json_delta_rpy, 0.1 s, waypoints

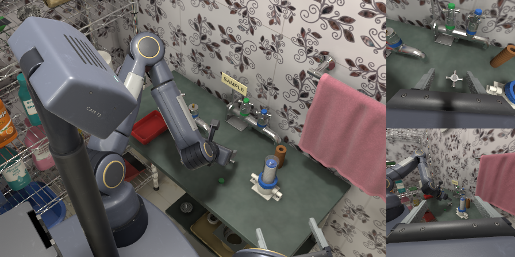R 310 -210 293, 45 89 -7, 89 -44 5, 110. L 465 181 76, 69 29 -66, 38 -93 -1, 73. Base. Camera -113 -440 1123, 39 53 -75, 80 -60 0

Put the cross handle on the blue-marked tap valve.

{"right": {"position": {"x": -0.4, "y": 0.4, "z": 0.1}, "rotation": {"roll": 0.0, "pitch": -0.1, "yaw": 0.0}}, "left": {"position": {"x": -0.6, "y": -10.3, "z": -12.9}, "rotation": {"roll": 0.1, "pitch": -0.7, "yaw": -1.3}}, "base": {"forward": 0.0, "left": -0.8, "turn_left": 0.0}}
